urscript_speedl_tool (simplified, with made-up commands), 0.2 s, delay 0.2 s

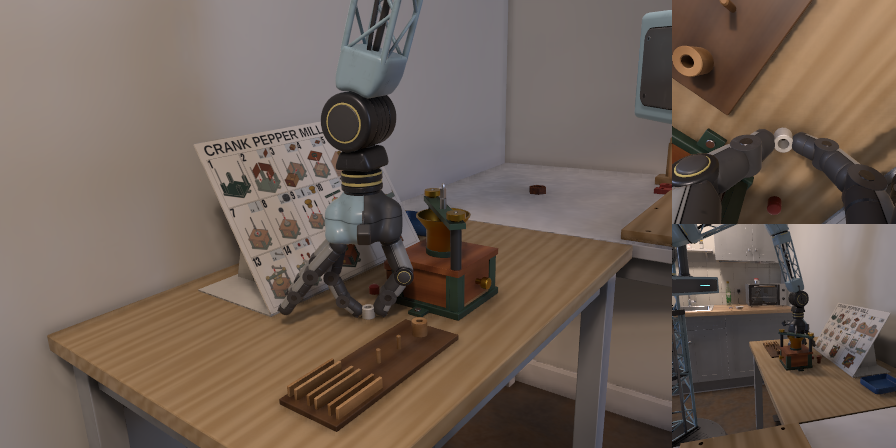R 27 366 827, 0 100 0, -100 0 9, 14, tips 0 -21 176, 30 120 161, 0 17 178, -30 120 161. Base. Camera 1212, -2 28 96, 100 6 0

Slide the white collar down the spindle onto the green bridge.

speedl(in_tool([0.000, -0.006, -0.114, 0.00, 0.00, 0.00]), a=5)
rq_move(255)
set_thumb([0.000, 0.000, 0.000])
set_index([0.000, -0.030, 0.018])
set_middle([0.000, 0.000, 0.000])
set_ring([0.000, -0.027, 0.015])
set_base([0.000, 0.000, 0.00])
